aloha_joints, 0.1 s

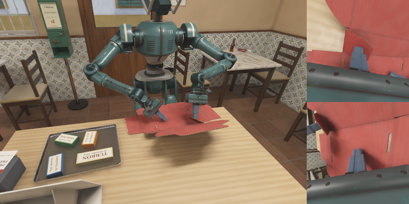R joints 55 43 -83 98 81 -32 33, 477 -50 878, 26 69 -68, 30 -72 -62, 0. L joints 66 37 -84 101 44 -64 73, 537 103 917, 50 -16 -85, -2 -98 17, 0. Torso joints 455. Base. Camera 1209 -271 1474, -83 17 -54, 20 98 1
[1.150, 0.642, -1.472, 1.771, 0.768, -1.122, 1.271, 0.00, 0.964, 0.749, -1.447, 1.707, 1.410, -0.552, 0.580, 0.00, 0.455, 0.000, 0.000, 0.000]

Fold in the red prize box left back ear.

[1.137, 0.566, -1.484, 1.681, 0.738, -1.126, 1.275, 0.00, 0.961, 0.745, -1.453, 1.698, 1.406, -0.557, 0.582, 0.00, 0.454, 0.000, 0.000, 0.000]
